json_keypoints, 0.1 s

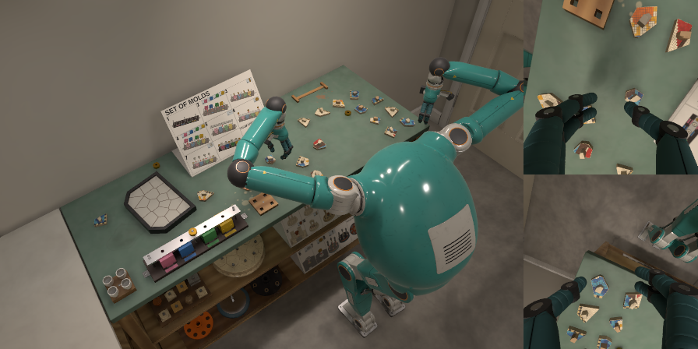R 287 -390 108, -1 -1 -100, -51 86 0, 67, tips 0 -43 145, 12 42 147, -12 42 147. L 470 227 110, 0 1 -100, 92 38 0, 38, tips 0 28 146, 12 -27 147, -12 -27 147. Base. Camera -526 827 1354, 57 -30 -76, -53 -84 -7
{"right": {"points": [287.8, -389.7, 228.1, 309.4, -428.1, 108.3, 264.9, -352.8, 108.0], "thumb": [0.0, -42.8, 145.3], "index": [11.5, 41.8, 146.6], "middle": [-11.5, 41.7, 146.6]}, "left": {"points": [470.3, 225.8, 230.2, 496.9, 238.1, 110.3, 443.5, 216.1, 110.1], "thumb": [0.0, 27.6, 145.9], "index": [11.5, -27.0, 146.8], "middle": [-11.5, -27.5, 146.6]}, "base": [0.0, 0.0, 0.000]}

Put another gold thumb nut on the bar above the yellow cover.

{"right": {"points": [287.2, -389.5, 228.5, 309.1, -428.1, 108.6, 264.3, -352.2, 108.4], "thumb": [0.0, -43.1, 145.3], "index": [11.5, 42.1, 146.6], "middle": [-11.5, 42.1, 146.6]}, "left": {"points": [473.7, 213.0, 229.2, 500.7, 224.7, 109.3, 447.4, 202.7, 109.0], "index": [11.5, -26.9, 146.8], "middle": [-11.5, -27.2, 146.6]}}
